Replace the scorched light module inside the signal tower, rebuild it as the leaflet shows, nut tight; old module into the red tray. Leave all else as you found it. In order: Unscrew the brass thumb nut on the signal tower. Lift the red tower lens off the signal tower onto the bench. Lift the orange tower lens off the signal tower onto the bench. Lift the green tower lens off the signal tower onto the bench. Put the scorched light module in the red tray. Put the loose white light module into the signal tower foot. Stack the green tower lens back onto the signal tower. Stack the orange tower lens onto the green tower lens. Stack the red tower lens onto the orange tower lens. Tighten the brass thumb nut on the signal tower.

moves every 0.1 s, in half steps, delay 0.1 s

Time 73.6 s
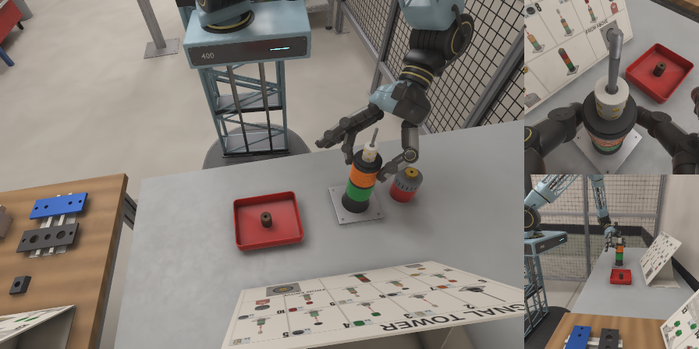C553 R540626349449564443425500566052t500458676i530599675m500533678r470607671e510487397

Rm500501500
R502498502t500499500r500500501
R510492514r500498502
R524486526t500499500m500501500r500499501
R549486540t500495500i500502499m500505500r500502499e521504509
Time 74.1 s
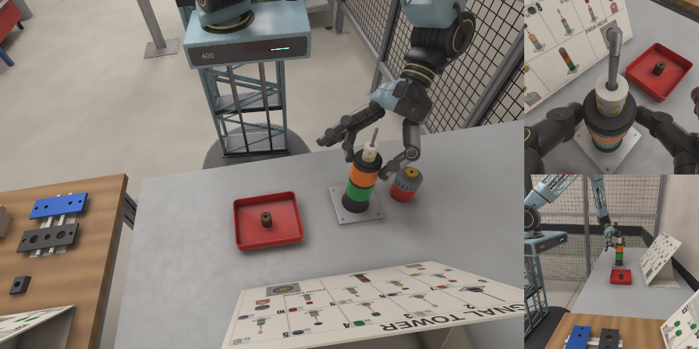C553 R541625350449564443425500566056t500456676i530599675m500535678r470605672e510486398

R572494543t500491500i500513492m500512500r500509494e538518506
R594516534t500489500i500519488m500514500r500511492e559540495
R604538522t500488500i500518487m500514500r500508494e574560489
R601550513t500488500i500512491m500512500r500507494e577570485
R590548507t500487500m500512500r500508493e566566490
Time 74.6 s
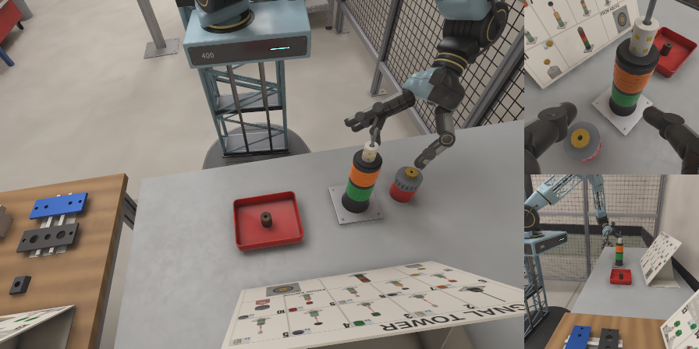C553 R562629358449564443425499567082t500445676i530617664m500550678r470615665e522493398

R568534506t500487500i500504497m500512500r500509493
R544524503i500505496m500509500
R522510501t500495500i500504496
Rt500499500
Rt500501500i500504497r500501499
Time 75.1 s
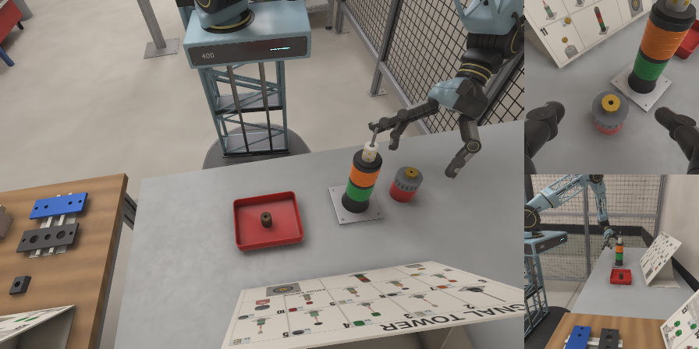C553 R575636359448564443425499567109t500432676i530622660m500563679r470624658e533505396

Rt500502500
Rt500501500
R496510497t500505500i500501499m500498500
R493530493t500508500m500494500
R486556486t500511500m500491500
